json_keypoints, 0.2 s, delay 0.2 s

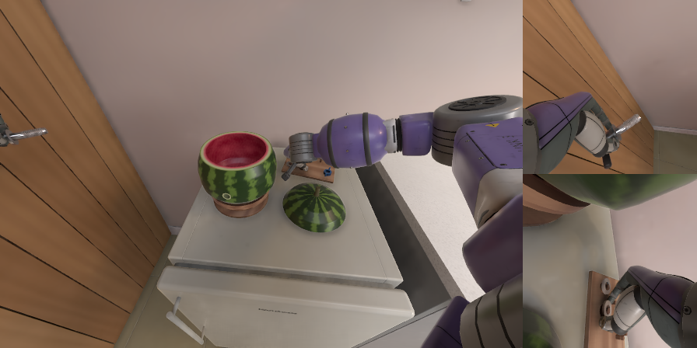R 540 -466 23, -5 -60 -80, 100 -8 0, 15, tips 15 25 124, 15 66 126, 6 44 68, -10 40 59. L 720 202 265, 5 1 -100, -100 -2 -5, 7, tips 15 -32 124, 15 -63 125, 6 -45 63, -10 -43 56. Base. Head -33 41. Camera 163 -46 452, 63 -41 -66, -55 -84 0
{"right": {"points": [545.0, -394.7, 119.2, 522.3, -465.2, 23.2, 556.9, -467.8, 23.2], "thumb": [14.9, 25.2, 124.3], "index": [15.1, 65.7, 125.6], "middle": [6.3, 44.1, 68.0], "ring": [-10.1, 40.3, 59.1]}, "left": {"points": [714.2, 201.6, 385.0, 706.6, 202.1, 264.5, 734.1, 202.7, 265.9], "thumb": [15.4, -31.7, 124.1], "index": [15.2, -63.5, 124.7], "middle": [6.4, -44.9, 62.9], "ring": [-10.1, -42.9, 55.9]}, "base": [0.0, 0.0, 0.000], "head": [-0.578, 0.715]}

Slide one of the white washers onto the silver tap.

{"right": {"points": [537.9, -392.1, 149.8, 522.0, -453.8, 47.5, 542.3, -455.5, 47.5], "thumb": [15.2, 31.3, 123.2], "index": [16.1, 58.8, 123.6], "middle": [6.3, 44.1, 63.2], "ring": [-10.1, 41.3, 57.0]}, "left": {"points": [688.9, 170.4, 390.2, 680.4, 167.2, 270.1, 700.4, 167.3, 270.4], "thumb": [16.3, -44.3, 120.3], "index": [16.9, -51.2, 120.9], "middle": [6.4, -45.0, 62.8], "ring": [-10.1, -43.0, 55.9]}}
